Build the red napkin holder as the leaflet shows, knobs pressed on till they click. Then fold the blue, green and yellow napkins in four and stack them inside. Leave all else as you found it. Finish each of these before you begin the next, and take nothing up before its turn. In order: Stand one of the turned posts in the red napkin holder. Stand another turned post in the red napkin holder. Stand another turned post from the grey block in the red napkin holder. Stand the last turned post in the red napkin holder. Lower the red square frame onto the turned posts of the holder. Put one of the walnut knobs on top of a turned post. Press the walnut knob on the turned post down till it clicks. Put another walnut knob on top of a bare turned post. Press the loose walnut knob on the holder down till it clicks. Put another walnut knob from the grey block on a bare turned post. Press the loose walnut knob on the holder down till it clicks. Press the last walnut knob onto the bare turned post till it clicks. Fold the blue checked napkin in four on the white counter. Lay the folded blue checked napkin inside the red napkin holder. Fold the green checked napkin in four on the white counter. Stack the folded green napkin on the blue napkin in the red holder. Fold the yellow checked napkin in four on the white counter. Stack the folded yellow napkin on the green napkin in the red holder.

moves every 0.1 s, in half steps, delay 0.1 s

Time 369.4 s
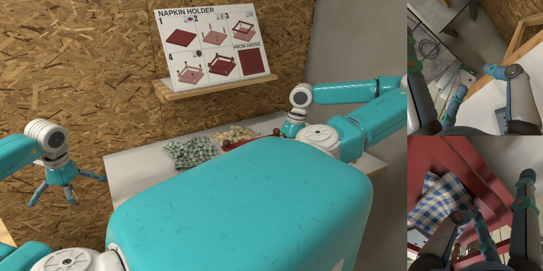C529 R570623439490599495536499407000t500495624i582500619m500504627r424500622e635557403 L399618392491598515451482585039t500526623i596500608m500474623r404500609e377571316

hold
hold
R499494499501500499500
R496490499
R493482499501498496500
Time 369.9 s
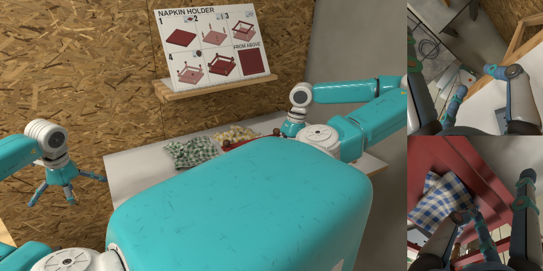C529 R569621439491599496536500407000t500495624i582500619m500504627r424500622e635557403 L399618392491598515451483585039t500526623i596500608m500474623r404500609e377571316

R491476498503498494500
R487466496504500493500
R483458495504500493500
R479450497505500494500
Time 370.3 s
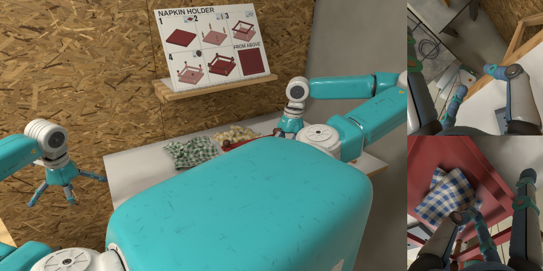C529 R567615439496600499537500407000t500495624i582500619m500504627r424500622e634557407 L399618392491598515451482585039t500526623i596500608m500474623r404500609e377571316

R476444497507500495500
R474438495508498497500
R474434495511498500500
R474430495513498504500
